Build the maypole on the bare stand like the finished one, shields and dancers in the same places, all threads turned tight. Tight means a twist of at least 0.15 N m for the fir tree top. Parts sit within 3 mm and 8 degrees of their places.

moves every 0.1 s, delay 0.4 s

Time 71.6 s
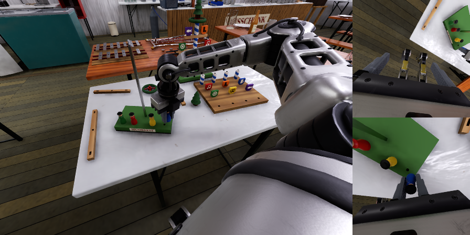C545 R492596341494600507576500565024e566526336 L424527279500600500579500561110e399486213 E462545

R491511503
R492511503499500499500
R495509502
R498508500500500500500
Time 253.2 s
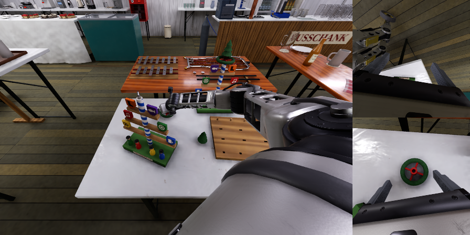C545 R487638400477578558593499537110e553565331 L391588227516597521420500560110e402540146 E462545

hold
hold
hold
R499503503
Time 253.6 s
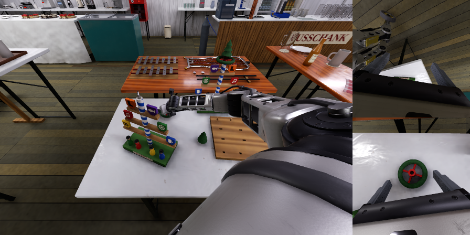C545 R487639401477577560594500535110e553566331 L391588227516597521420500560110e402540146 E462545

R498508506501500500500
R497512509
R498515511
R497512510500501500500
R497508507
R498504504
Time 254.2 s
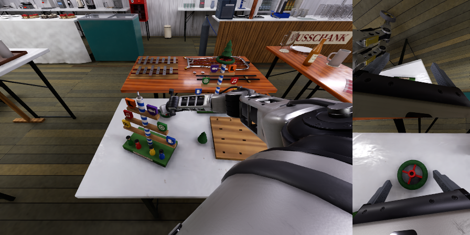C545 R487642403477576560594500535110e549568330 L391588227516597521420500560110e402539146 E462545

R500503502
hold
hold
R500500500500500500460
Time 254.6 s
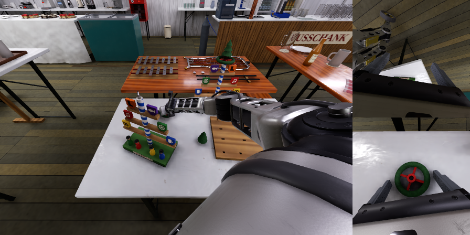C545 R486647407478576561594500534110e543569329 L391588227516597521420500560110e402539146 E462545

R500500500500500500460
R500500500500500500460
R499500500500500500490
R499500500500500500490
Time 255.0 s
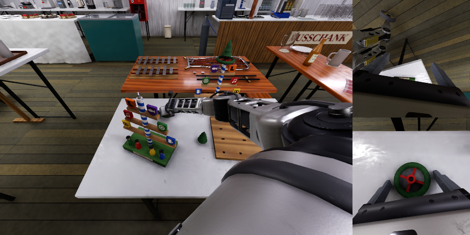C545 R486647407478576561594500534110e542570329 L391588227516597521420500560110e402539146 E462545

R500500500500500500490
hold
hold
hold
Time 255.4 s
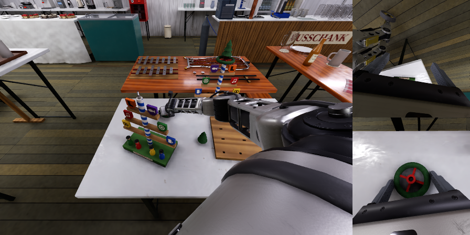C545 R486647407478576561594500534095e542570329 L391588227516597521420500560110e402539146 E462545

hold
R500493500
R500484499
R499471497500498500500e519483509
R496461493500495500500
R492455485500491500500
R488453478500486500500
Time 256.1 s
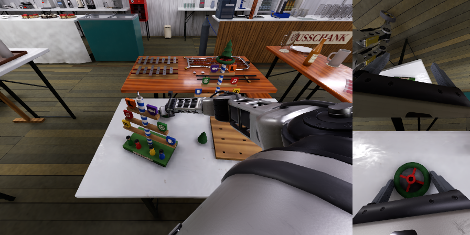C545 R486645407478576561594500534095e544568330 L391588227516597521420500560110e402539146 E462545

R487453475501484501500
R487453474501484501500
R486453474500484500500
R486453474500484500500e515477502
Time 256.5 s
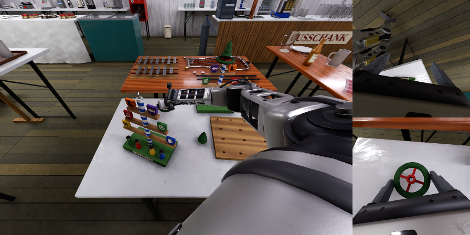C545 R483627402472576558590500544095e556558334 L391588227516597521420500560110e402539146 E462545

R486453474500483500500
R487453474500483500500
R487453474500483501500
R486453474500483500500
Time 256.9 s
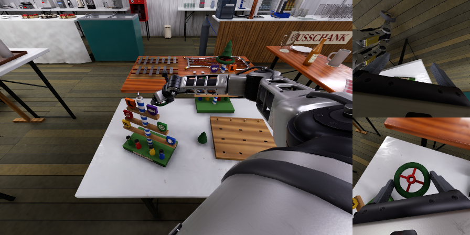C545 R477606391458575551577500564095e566549334 L391588227516597521420500560110e402540146 E462545

R486452474500483500500
R487453474499482500500
R487455472499481500500
R487458468500480499500
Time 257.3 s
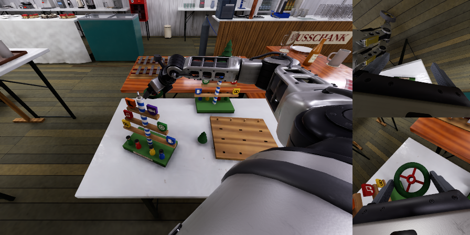C545 R472586379446575539558500581095e569541334 L391588227516597521420500560110e402539146 E462545

R489466462500479499500e494487503
R492477458500478499500
R496491459500479499500
R498501464499482499500
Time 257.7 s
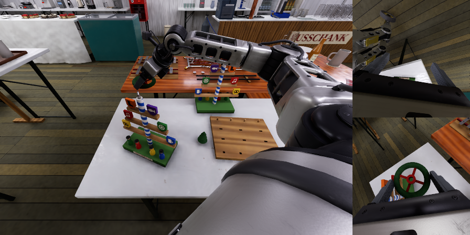C545 R466565367438575522533500594095e568536336 L391588227516597521420500560110e402539146 E462545

R500506473499488500500
R500506482499492500500
R500504490
R500503495500498500500
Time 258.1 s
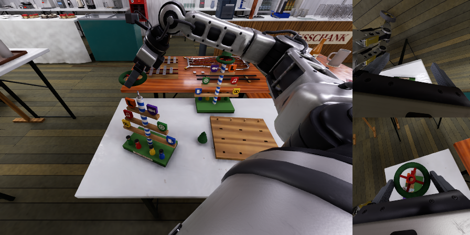C545 R463557349435576502501499600095e567534336 L391588227516597521420500560110e402539146 E462545

hold
hold
hold
hold
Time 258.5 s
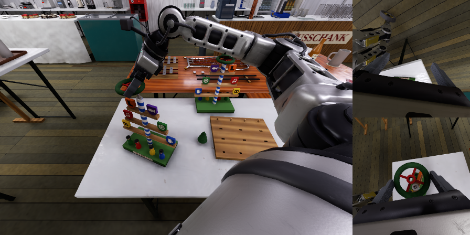C545 R463559341436576494491500600095e568535336 L391588227516597521420500560110e402539146 E462545

hold
R505500502500500499500
R510501504
R511503505
R509507503500500499500
R504510502
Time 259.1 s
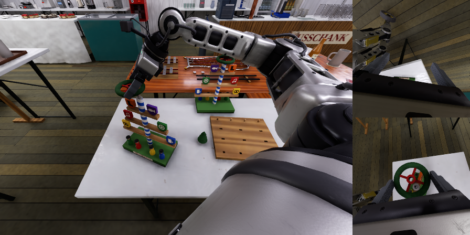C545 R464559342436577494490500600095e568535335 L391588227516597521420500560110e402539146 E462545

R501511501
R500511500
R500511500
R500510500
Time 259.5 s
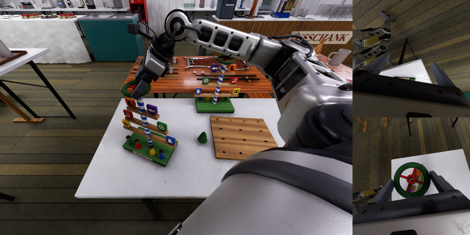C545 R467562343437577494490500600095e571535334 L391588227516597521420500560110e402539146 E462545

R500509500
R500507500
R500504500
hold
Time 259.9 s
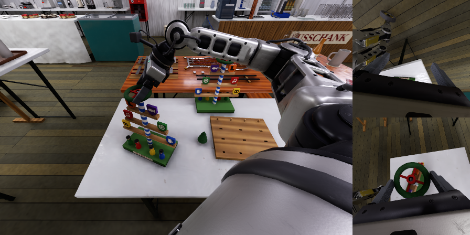C545 R467567343437578494490500600095e572537334 L391588227516597521420500560110e402539146 E462545

hold
R500501500500500500510
hold
hold
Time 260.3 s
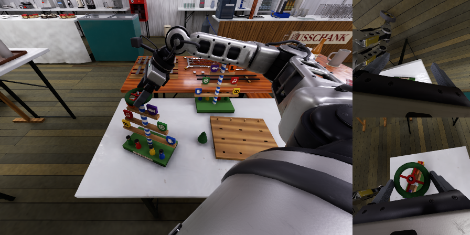C545 R467569343437577494490500600095e572537334 L391588227516597521420500560110e402540146 E462545

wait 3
R504495501
R510490501
R518485501500500499500
R525483501500501497469
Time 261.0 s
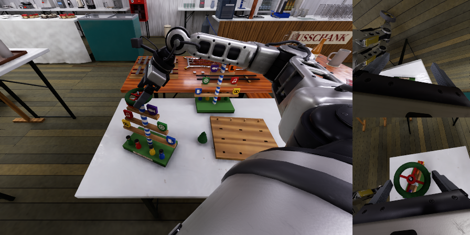C545 R467569343437577494490500600105e572538334 L391588227516597521420500560110e402539146 E462545

R534489501500502493500
R542498501501503490500
R545506500501503488500
R546513501500502487500
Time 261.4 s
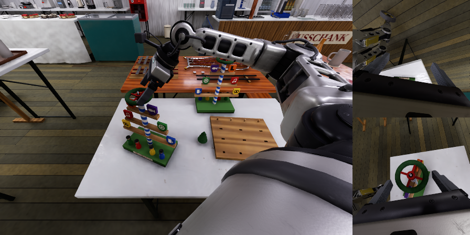C545 R473564344438578494490500600102e578535331 L391588227516597521420500560110e402539146 E462545

R543524503500501488500
R539535504501500489500
R533541506501499491500
R528544506500499493500
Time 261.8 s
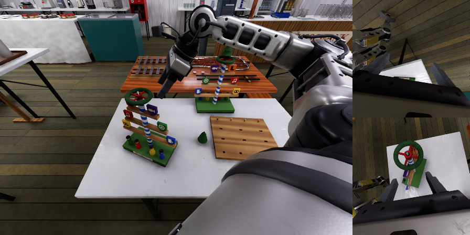C545 R492564344450587498495500600074e588533325 L391588227516597521420500560110e402539146 E462545

R525546506500499493500
R524547506501498493500
R525547506501498492500
R526546506501499491500
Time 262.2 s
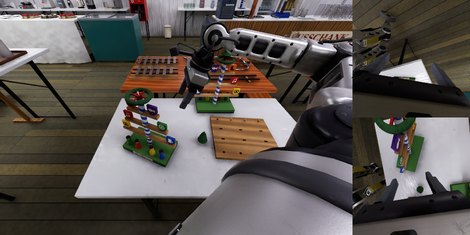C545 R508580346464593498494500600074e595533319 L391588227516597521420500560110e402539146 E462545

R527544506501500489500
R527542504501500488500
R525536503501500489500
R522529503501500490500
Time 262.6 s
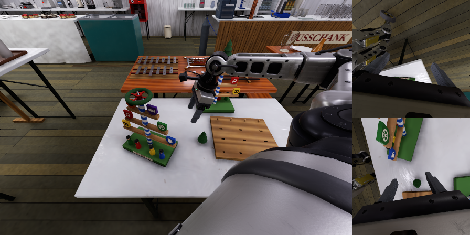C545 R519601349475597498492500600074e596535318 L391588227516597521420500560110e402539146 E462545

R516520503501500492500e495502505
R510513502501501494500
R505507501
R503504500500500498500
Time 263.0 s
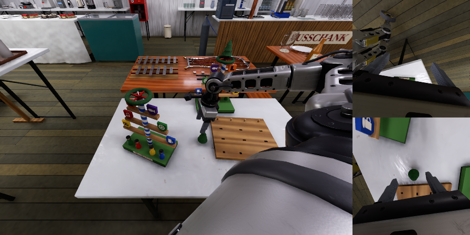C545 R531618350492600499492500600074e594538319 L391588227516597521420500560110e402539146 E462545

R502501500
R500500500
hold
hold
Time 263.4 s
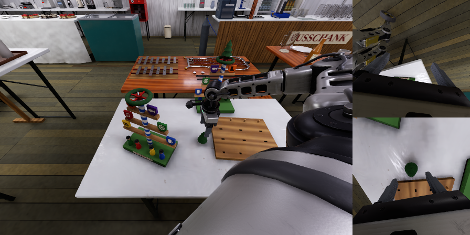C545 R535624351499600500492500600074e593538320 L391589227516597521420500560110e402539146 E462545

hold
R500506500
R500515500
R501526499
R501534499
R500537499
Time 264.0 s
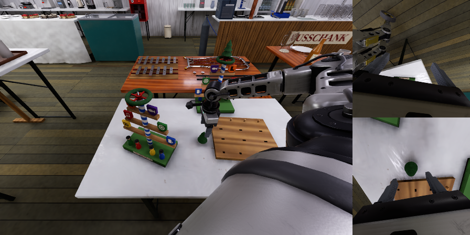C545 R535624351500600500492500600074e593539321 L391588227516597521420500560110e402539146 E462545

R500534500
R500525500
R500516500
R500509500
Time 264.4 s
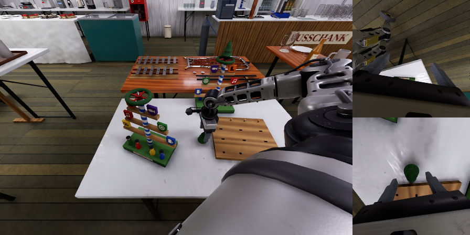C545 R536637351500600500492500600074e589544323 L391588227516597521420500560110e402539146 E462545

R500505500
R500502500499500500500
hold
hold
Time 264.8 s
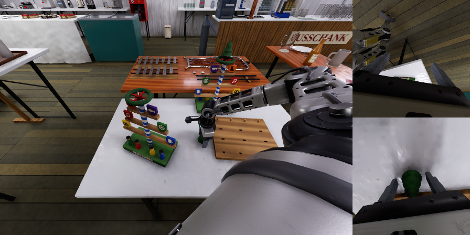C545 R536647351500600500492500600074e586548324 L391588227516597521420500560110e402539146 E462545

R500500501500500500460
R500500501500500500460
R500500500500500500460
R500500500501500500490
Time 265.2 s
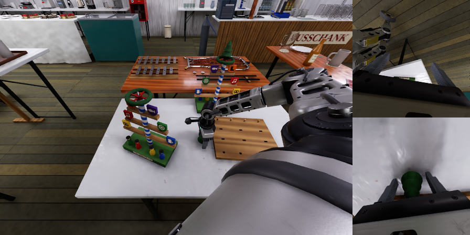C545 R535648351500600499492501600074e585548325 L391588227516597521420500560110e402539146 E462545

R500500500501500500490
R501500499500500500490
hold
R500500500
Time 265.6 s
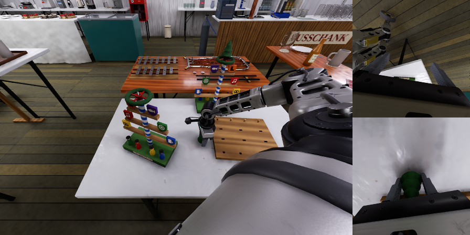C545 R535648351500600500492500600049e585548325 L391588227516597521420500560110e402539146 E462545

hold
hold
hold
R500493500
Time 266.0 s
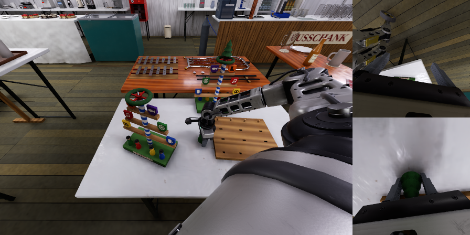C545 R536648351500600500492500600049e586548324 L391588227516597521420500560110e402539146 E462545

R499484500500499500500
R497472501500497500500
R492462502500492500500
R484457504499484500500
R476456505499477500500
R471456506500473500500
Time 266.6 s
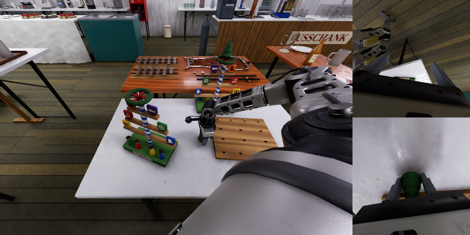C545 R535643351500600500491500600049e588545324 L391588227516597521420500560110e402539146 E462545

R471457507500472500500e486494511
R471457507500473500500e484493512
R470457508500473500500
R470458508499474500500
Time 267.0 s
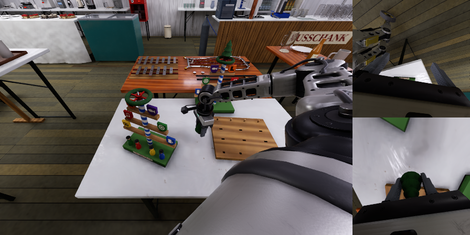C545 R527624353500600500464500593049e587542325 L391588227516597521420500560110e402539146 E462545

R469458509499475500500
R468459510500475500500
R467460510500475500500
R467460511500476500500
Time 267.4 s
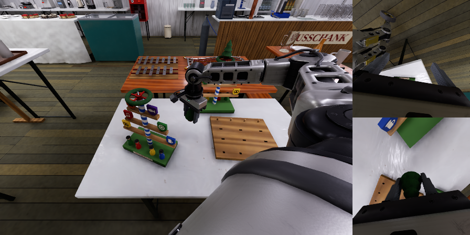C545 R514604356500600500429500570049e579539330 L391588227516597521420500560110e402539146 E462545

R466461512500477500500
R464463510500477500500
R462464508500477500500
R461466504500476500500
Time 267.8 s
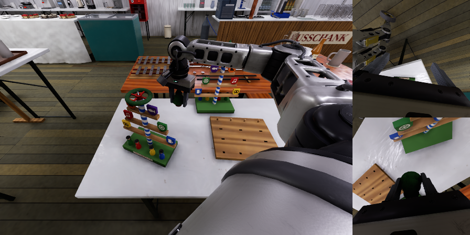C545 R499586360500600499408501538049e565535337 L391588227515597521420500560110e402539146 E462545

R461470500501476500500
R465478497501478501500
R470485494501482501500
R478491494501487500500
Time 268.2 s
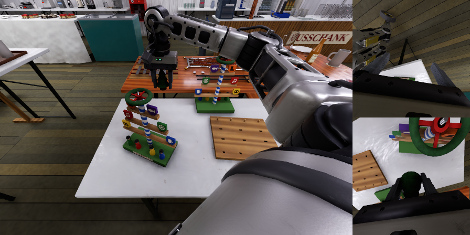C545 R483569364501600498400501504049e546529340 L391588227515597521420500560110e402539146 E462545

R485494495501492500500
R492497497500495500500
R496499498
hold
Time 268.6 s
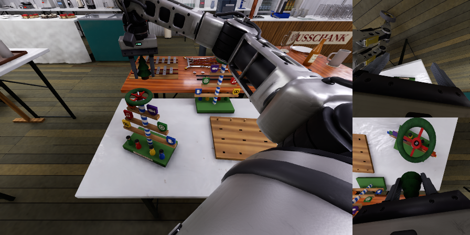C545 R469560363500600499404500473049e532524339 L391588227515597521420500560110e402539146 E462545

hold
hold
hold
hold
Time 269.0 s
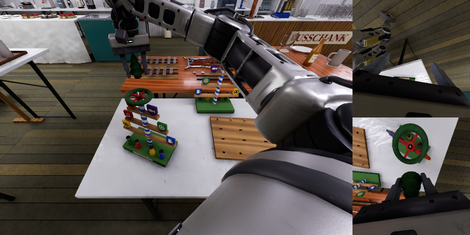C545 R465559361501600500406500466049e530524338 L391588227516597521420500560110e402539146 E462545

R501501495e505496500
R502501488e510493500
R503500478500499501500e514493501
R504501469
R505501468500500500500
R505502473
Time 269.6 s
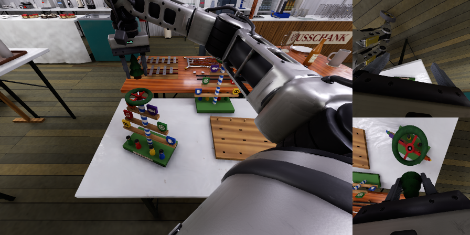C545 R466559359501600500406500467049e532522338 L391588227516597521420500560110e402539146 E462545

R503503481500500500500
R501505489
R500504495
R500503499
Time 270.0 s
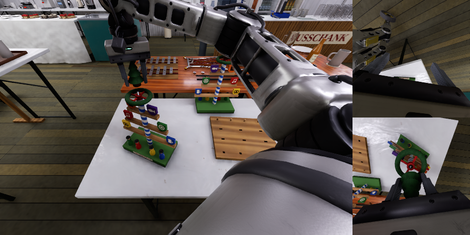C545 R468560346500600500406500466049e537522339 L391588227516597521420500560110e402540146 E462545

hold
hold
hold
hold
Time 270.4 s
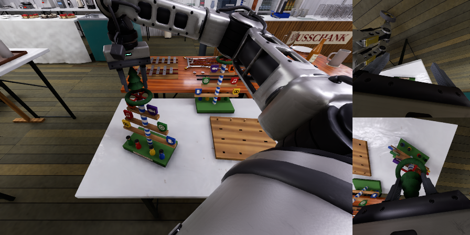C545 R468562343500600500406500466049e538523339 L391588227516597521420500560110e402539146 E462545

hold
R500501500
R501503500
R501504500
R500504500
R500505500
R500505500
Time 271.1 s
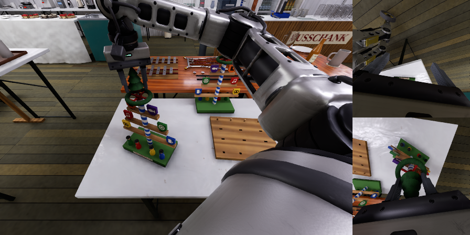C545 R468562343500600500406500466049e538523339 L391588227516597521420500560110e402539146 E462545

R500504500
R500503500
hold
hold
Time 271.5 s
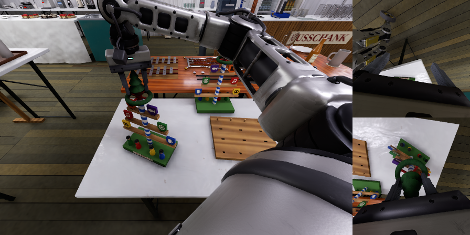C545 R468564343500600500406500466049e539524339 L391588227516597521420500560110e402539146 E462545

R500503500500512500500
R500503500500525500500
R500503500500539500500
R500503500500551500500
R500503500500556500500
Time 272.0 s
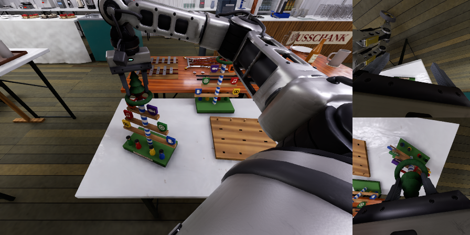C545 R468565343500600500405500469049e539524339 L391588227516597521420500560110e402539146 E462545

R500503500501556500500
R500503500501556500500
R500503500501556501500e500498500
R500503500501556501500
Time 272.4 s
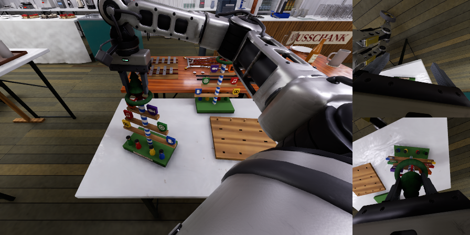C545 R468565343500600500405500532049e538524339 L391588227516597521420500560110e402540146 E462545

R500503500501557500500
R500503500501557500500
R500503500501556500500e502495499
R500503500501556500500
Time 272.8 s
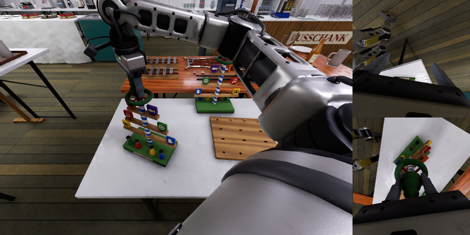C545 R468565343501600500461500592049e538523339 L391588227516597521420500560110e402539146 E462545

R501503500501557500500
R501503500501557500500
R501503500500556499500
R501503500500556499500
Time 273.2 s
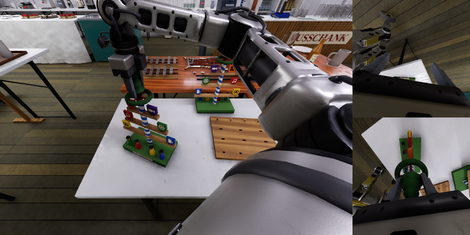C545 R468564343501600500544500590049e539521339 L391588227516597521420500560110e402540146 E462545

R501503500500557500500
R501503500500557500500
R501503500500556499500
R501503500500556500500
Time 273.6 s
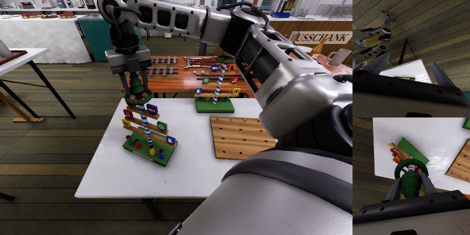C545 R468564343500600499597500526049e539521339 L391588227516597521420500560110e402539146 E462545

R501503500500555500500
R501503500500545500500e501496500
R501503500500532500500
R501503500500517500500
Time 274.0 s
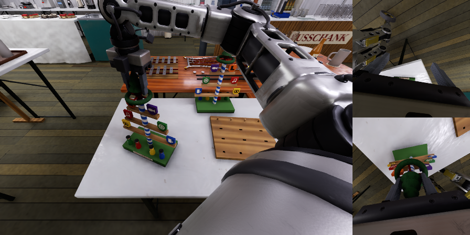C545 R468564343500600499583500444049e539520339 L391588227516597521420500560110e402539146 E462545

hold
hold
R500500500
hold
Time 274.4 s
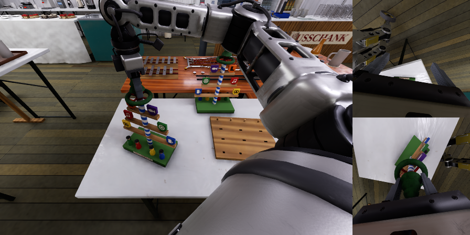C545 R468565343499600500538500407049e540519339 L391589227516597521420500560110e402540146 E462545

hold
hold
R500500500500500500513
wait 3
R500500500500499500500
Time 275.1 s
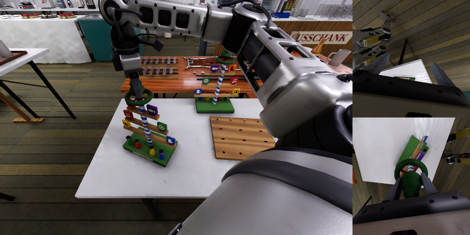C545 R468565343499600499536500407049e540519339 L391588227516597521420500560110e402540146 E462545

R500501500500491500500
R500502500500480500500
R501502500500464500500
R501501500500450500500
